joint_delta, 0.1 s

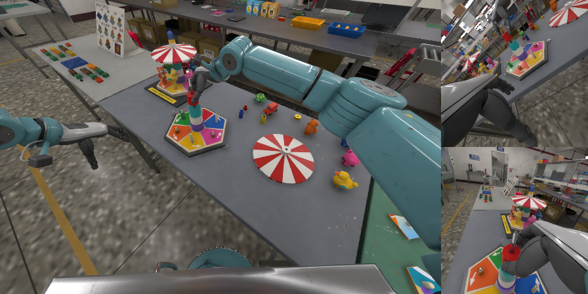R joints 94 10 -79 66 74 -49 54, 644 82 176, -13 51 -85, 97 24 0, 32, tips 15 22 124, 22 69 125, 4 69 125. L joints 34 84 -26 124 79 -53 8, 452 331 110, 0 0 -100, -87 50 0, 96, tips 15 12 123, 21 -106 124, 4 -106 125. Torso joints 239. Base. Camera 171 -2 485, 61 -2 -79, -3 -100 0

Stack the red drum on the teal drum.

R483500496499487514500485t502528491i499481494m501489497 B500500500
